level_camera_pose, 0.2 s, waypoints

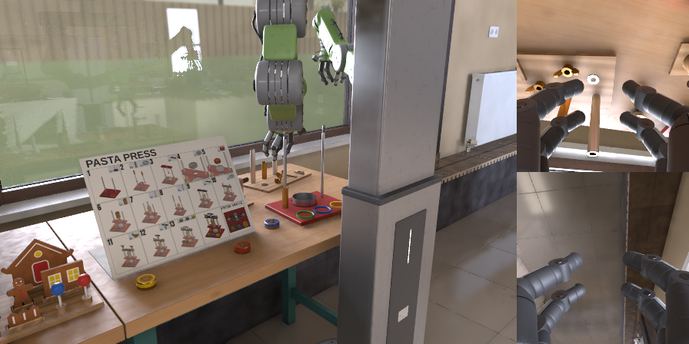R 324 131 1816, 22 96 15, -56 0 83, 39, tips 18 -28 147, 18 27 147, -18 27 146, -18 -27 146. L 56 360 1447, -23 96 19, -64 0 -77, 38, tips 19 27 147, 18 -27 147, -18 -26 146, -18 27 146. Base. Camera 509, -1 28 96, 100 2 0
R581533704522596515444500583039t500500500i500500500m500500500r500500500 L514590612477596519436500423038t500500500i500500500m500500500r500500500 B500500500

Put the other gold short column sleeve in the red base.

Rm500500501 L510589627470594516454500411038i500500501m500499501r500500501
